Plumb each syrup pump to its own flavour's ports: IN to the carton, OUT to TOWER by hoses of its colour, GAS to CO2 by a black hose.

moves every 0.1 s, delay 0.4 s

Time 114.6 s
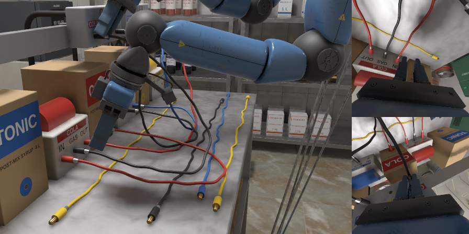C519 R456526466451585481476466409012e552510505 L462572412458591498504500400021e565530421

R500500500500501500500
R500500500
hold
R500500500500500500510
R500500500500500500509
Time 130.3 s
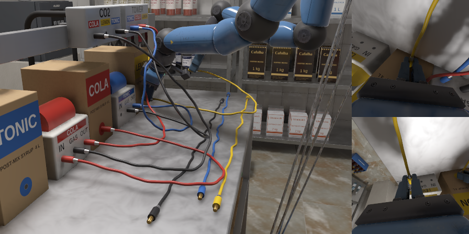C519 R515569586459590511474500403012e601531531 L475585543468585541474534410012e545516460

L500500500500500500509
hold
hold
hold
hold
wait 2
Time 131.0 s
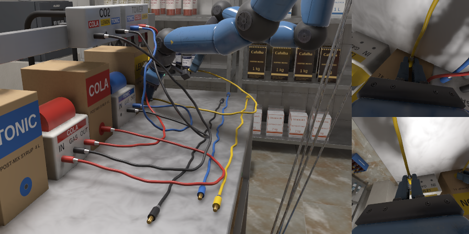C519 R516569586459590511474500403012e601531531 L475585543468585542474534410021e546516460

R497501499 L504492496
R493503497 L511483491
R490504495 L522476488
R488504494 L533471486
R487504494 L541471486
R486505494 L545473487
R486505494 L545474486499499500500
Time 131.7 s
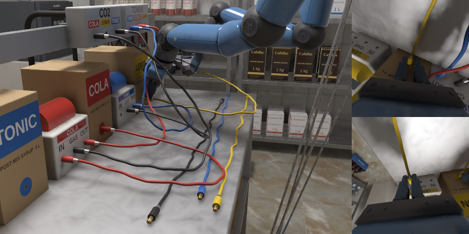C519 R513571585459591511474500403012e600531531 L481578540468585541474534410021e551521455

R487505494 L543476482498497500500
R487505494 L537482474496493501500
R486505494 L528490466493489501500
R487505494 L515500463492486501500
R487505494 L504507464491485501500
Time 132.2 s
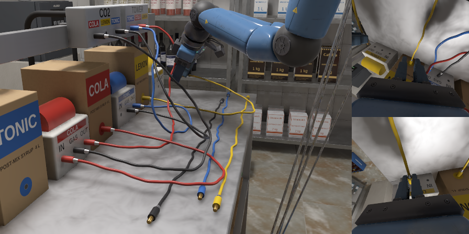C519 R505574582459591511474500403012e596530533 L504563531467585540476533409021e566528442

R490504496 L500507472492487500500
R493502498 L499504483495492500500
R497501499 L500503492498496500500
L501501497
hold
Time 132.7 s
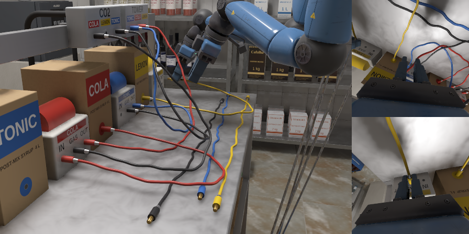C519 R498576579459591511474500403012e592530534 L512562513458589518498519402021e573530434

hold
hold
hold
R494505493
R489511486500500499500
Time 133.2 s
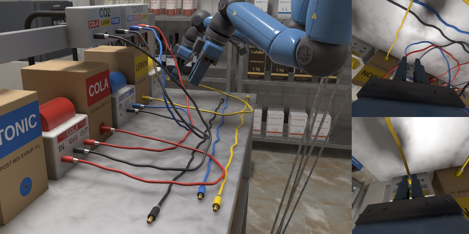C519 R497577579459590511474500403012e592530534 L512563511457589515502518402021e573530433

R486513483
R486512484
R487508490
R489505497
R489503501
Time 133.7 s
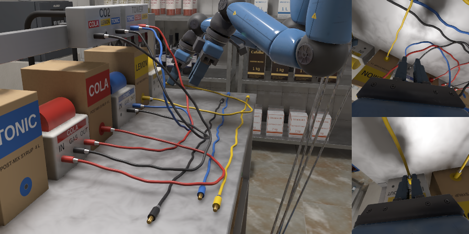C519 R493581574460591511474500403012e590529534 L512563511457589515502518402021e573530433

R489502503
R489500503500499501500
R489498503
R491498503
R494498502
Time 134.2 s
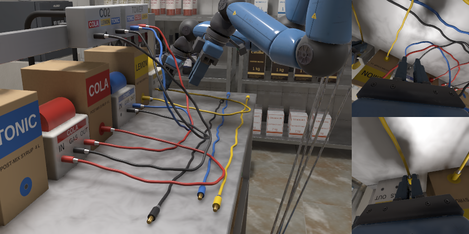C519 R487584572460591511474500403012e584528536 L512563511457589515502518402021e573530433

hold
hold
R490498503501501503500
R487497504
R485497505501500504500
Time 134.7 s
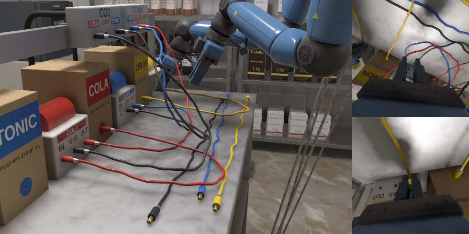C519 R485584572460591510475500403012e582527536 L513563511457589515502518402021e573530433

R483497505
R484496505502500504500 L497501501
R483496505502500505500
hold
hold
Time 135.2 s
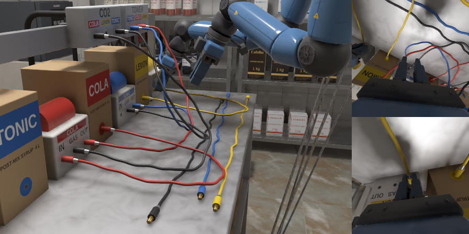C519 R484584572460591510475500403012e581527537 L513563511457589515502518402021e573530433

hold
R489497504501500503500
R495498502501500502500
R498499500500500501500
R501500499500500500500
R500500499
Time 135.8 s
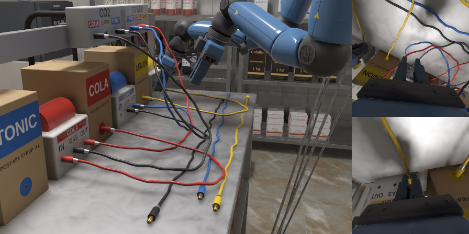C519 R484584572460591510475500403012e581527537 L513563511457589515502518402021e573530433

R499500500500500501500
hold
hold
hold
R499500500500500500510
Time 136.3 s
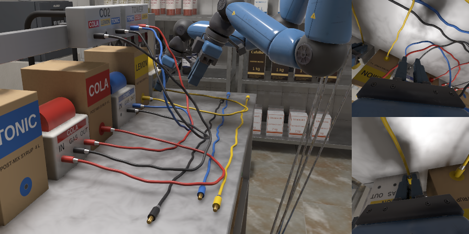C519 R484584572461591510475500403012e581527537 L512563511457589515502518402021e573530433

R500500500500500500509
hold
hold
hold
hold
hold
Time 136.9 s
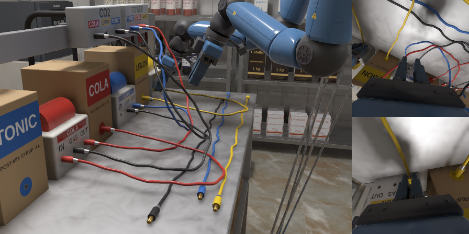C519 R484584572460591510475500403015e581527537 L512563511457589515502518402021e573530433

hold
R504493499 L496487500499498500500
R508486498 L491473500499495500500
R514483499500504500500 L487460500500492501500
R519484501500508500500 L483452500502491502500
R521488503500511500500 L482449501505490504500
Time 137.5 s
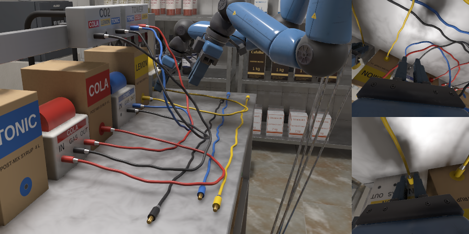C519 R485583572460591510475500403021e582527536 L511561511457589514503517402021e572530435

R520492504500513500500 L482449501507490506500
R520494504500514500500 L481450496507490506500
R520495504500515500500 L479452489507488506500
R520495504500515500500 L479461476507486506500
R520495504500514500500 L479472463506486506500
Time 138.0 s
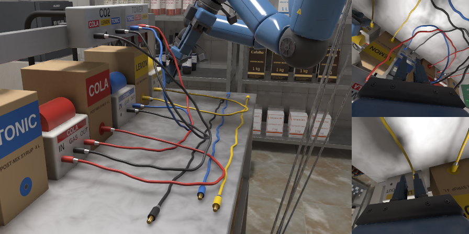C519 R494576573462591517460500408021e590530533 L503535511450586512518525405021e566527445

R521495504501514500500 L481484454503486504500
R521494503501514500500 L484493449501486502500
R520495503500514500500 L486499446500487502500
R520495504500514500500 L486500446499487501500
R520495505500514500500 L487501447498486500500
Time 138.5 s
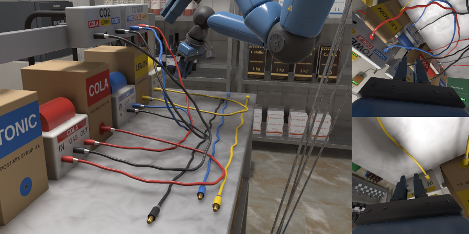C519 R506573576468591527436500423021e598531530 L491517496439579508538537416021e561526446

R520496504500514500500 L489503447498486500500
R521496504500514499500 L494509447498486500500
R521495504500514499500 L500515447498486499500
R521495503500514500500 L507521451498486498500
R521495503500514500500 L513527454499486496500
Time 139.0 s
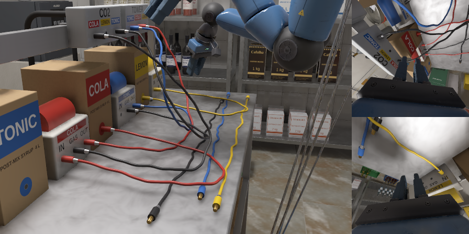C519 R517570578476591535417500444021e604531528 L484517466438578491558537428021e563529436

R521495504500514500500 L518531458498486494500
R521495504501514500500 L521533462498486492500
R521496504500514500500 L522534463498486491500
R520496504500514500500 L522534462498487491500
R520497503500514499500 L523534462498487490500
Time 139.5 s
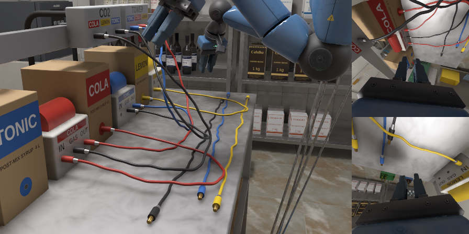C519 R529567580486591539405500468021e608531526 L489530439448581473578531445021e575531425

R521497503500514499500 L523534463499487489500
R521499503500515500500 L522534465500487489500
R520502503500514500500 L521535467500488490500
R520508503501513500500 L519536472500490491500
R519515502501513500500 L515538477500492493500
